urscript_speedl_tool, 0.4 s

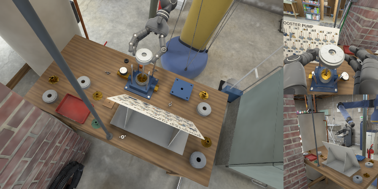R 51 612 480, -39 41 -83, -92 -8 39, 80, tips 0 -45 177, 15 67 178, -15 49 179. Base. Camera 900, 5 91 42, 100 -6 0

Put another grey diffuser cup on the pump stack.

speedl(in_tool([-0.052, -0.014, 0.023, 0.06, -0.01, -0.05]), a=5)
rq_move(145)
set_thumb([0.000, 0.000, 0.000])
set_index([0.000, 0.000, 0.000])
set_middle([0.000, 0.000, 0.000])
set_base([0.000, 0.000, 0.000])
